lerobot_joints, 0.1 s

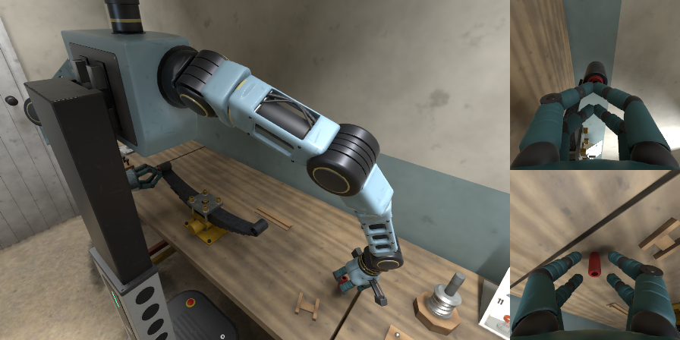R joints 38 73 -102 61 -31 32 -19, 303 -530 65, 17 25 -96, -82 57 0, 35, tips 19 -26 131, 19 26 131, -19 26 131, -19 -26 131. L joints -46 41 -43 85 -132 -78 -26, 168 254 169, 99 -15 -1, 1 0 100, 0, tips 19 3 129, 19 -8 129, -19 -7 129, -19 3 129. Torso joints 930. Base. Camera -245 -627 740, 64 56 -52, 66 -75 2
{"right_j1.pos": 38.1, "right_j2.pos": 73.5, "right_j3.pos": -101.8, "right_j4.pos": 61.4, "right_j5.pos": -30.6, "right_j6.pos": 31.7, "right_j7.pos": -19.5, "right_grip.pos": 32, "right_thumb_x.pos": 18.9, "right_thumb_y.pos": -25.9, "right_thumb_z.pos": 131.2, "right_index_x.pos": 18.6, "right_index_y.pos": 25.7, "right_index_z.pos": 131.2, "right_middle_x.pos": -18.6, "right_middle_y.pos": 25.6, "right_middle_z.pos": 131.3, "right_ring_x.pos": -18.6, "right_ring_y.pos": -26.3, "right_ring_z.pos": 130.8, "left_j1.pos": -46.4, "left_j2.pos": 41.4, "left_j3.pos": -42.9, "left_j4.pos": 84.6, "left_j5.pos": -131.6, "left_j6.pos": -78.3, "left_j7.pos": -25.5, "left_grip.pos": 0, "left_thumb_x.pos": 18.6, "left_thumb_y.pos": 2.6, "left_thumb_z.pos": 128.6, "left_index_x.pos": 18.6, "left_index_y.pos": -7.8, "left_index_z.pos": 128.7, "left_middle_x.pos": -18.6, "left_middle_y.pos": -6.9, "left_middle_z.pos": 129.2, "left_ring_x.pos": -18.6, "left_ring_y.pos": 3.4, "left_ring_z.pos": 129.1, "t1.pos": 930.4, "forward.pos": 0.0, "left.pos": 0.0, "turn_left.pos": 0.0}

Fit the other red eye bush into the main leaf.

{"right_j1.pos": 38.1, "right_j2.pos": 73.5, "right_j3.pos": -101.8, "right_j4.pos": 61.4, "right_j5.pos": -30.6, "right_j6.pos": 31.7, "right_j7.pos": -19.5, "right_grip.pos": 31, "right_thumb_x.pos": 18.9, "right_thumb_y.pos": -26.0, "right_thumb_z.pos": 131.1, "right_index_x.pos": 18.6, "right_index_y.pos": 25.8, "right_index_z.pos": 131.1, "right_middle_x.pos": -18.6, "right_middle_y.pos": 25.7, "right_middle_z.pos": 131.3, "right_ring_x.pos": -18.6, "right_ring_y.pos": -26.4, "right_ring_z.pos": 130.8, "left_j1.pos": -46.3, "left_j2.pos": 41.4, "left_j3.pos": -42.8, "left_j4.pos": 84.7, "left_j5.pos": -131.5, "left_j6.pos": -78.1, "left_j7.pos": -25.5, "left_grip.pos": 0, "left_thumb_x.pos": 18.6, "left_thumb_y.pos": 14.6, "left_thumb_z.pos": 131.6, "left_index_x.pos": 18.6, "left_index_y.pos": -14.8, "left_index_z.pos": 131.7, "left_middle_x.pos": -18.6, "left_middle_y.pos": -14.9, "left_middle_z.pos": 131.2, "left_ring_x.pos": -18.6, "left_ring_y.pos": 15.4, "left_ring_z.pos": 131.1, "t1.pos": 930.4, "forward.pos": 0.1, "left.pos": 0.1, "turn_left.pos": 0.0}
